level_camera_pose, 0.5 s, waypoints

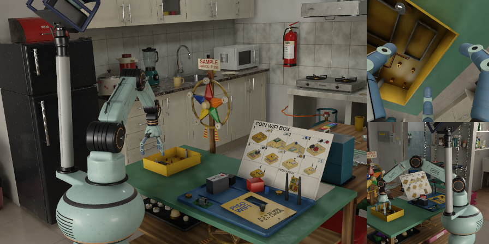R -191 718 2098, 0 100 0, -70 0 72, 113, tips 0 -65 147, 56 32 146, -56 32 146. Base. Camera 804, -1 26 97, 100 5 0
R452680774500600500430500572113t500500500i500500500m500500500 B500500500

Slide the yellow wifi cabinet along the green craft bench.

R452696773500600500430500572113t500500499
